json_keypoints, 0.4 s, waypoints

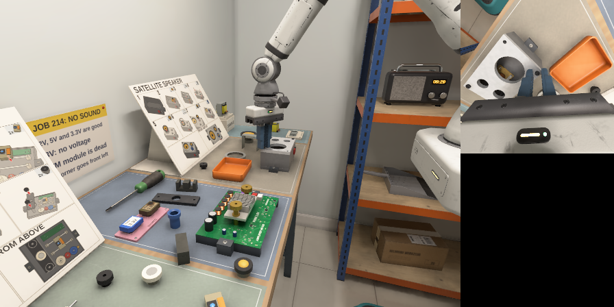R 576 -44 82, 0 0 -100, 62 79 0, 14. Base. Camera 397 748 357, 32 -88 -35, -94 -34 -1
{"arm": {"points": [576.3, -44.5, 201.7, 565.6, -57.9, 81.7, 586.8, -30.7, 81.7]}, "base": [0.0, 0.0, 0.000]}

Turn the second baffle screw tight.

{"arm": {"points": [576.2, -44.3, 202.2, 571.8, -56.7, 82.2, 580.7, -31.8, 82.2]}, "base": [0.2, 0.0, 0.000]}
